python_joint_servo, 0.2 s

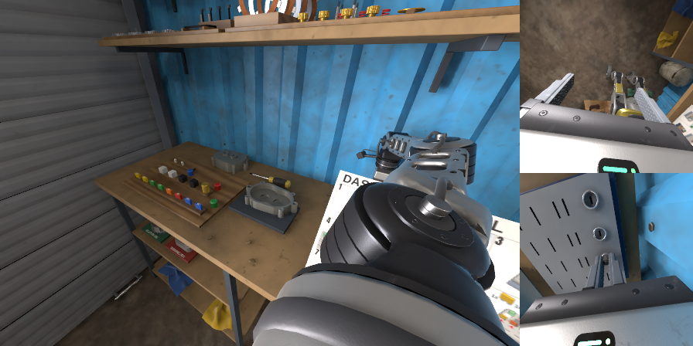R joints 102 109 -122 35 -75 75 -74, 25 -783 60, 0 1 -100, -2 -100 -1, 11. L joints -9 127 29 112 130 -90 35, 340 300 355, 0 0 -100, 0 -100 0, 110. Torso joints 462. Base. Head -58 32. Camera 88 -76 507, 45 -72 -53, -85 -53 0
right.servo_j([1.778, 1.908, -2.130, 0.610, -1.302, 1.313, -1.299])
right.gripper.move(0.011)
left.servo_j([-0.149, 2.219, 0.506, 1.962, 2.276, -1.576, 0.613])
left.gripper.move(0.110)
torso.move(0.462)
base.move(0.000, 0.000, 0.000)
head.move(-1.013, 0.559)

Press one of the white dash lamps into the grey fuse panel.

right.servo_j([1.779, 1.907, -2.131, 0.610, -1.301, 1.313, -1.299])
right.gripper.move(0.021)
left.servo_j([-0.149, 2.218, 0.506, 1.963, 2.275, -1.575, 0.613])
head.move(-1.011, 0.559)
